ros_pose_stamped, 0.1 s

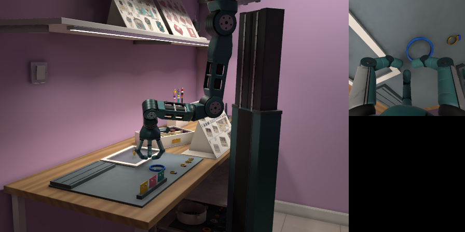R 350 -85 49, 0 -1 -100, 29 96 -1, 20, tips 0 -18 137, 16 9 137, -16 9 136. Base. Camera 783 1263 489, -37 -91 -17, -93 37 2
pose: {position: {x: 0.3497, y: -0.0852, z: 0.0491}, orientation: {x: 0.146, y: 0.989, z: -0.003, w: 0.000}}
gripper: {position: 0.0200}
thumb: {thumb_x: 0.0000, thumb_y: -0.0183, thumb_z: 0.1368}
index: {index_x: 0.0161, index_y: 0.0093, index_z: 0.1366}
middle: {middle_x: -0.0156, middle_y: 0.0090, middle_z: 0.1363}
base: {forward: 0.0000, left: 0.0000, turn_left: 0.000}

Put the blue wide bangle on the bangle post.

pose: {position: {x: 0.3497, y: -0.0851, z: 0.0331}, orientation: {x: 0.143, y: 0.990, z: 0.001, w: 0.000}}
gripper: {position: 0.0198}
thumb: {thumb_x: 0.0000, thumb_y: -0.0182, thumb_z: 0.1368}
index: {index_x: 0.0161, index_y: 0.0091, index_z: 0.1366}
middle: {middle_x: -0.0160, middle_y: 0.0085, middle_z: 0.1362}
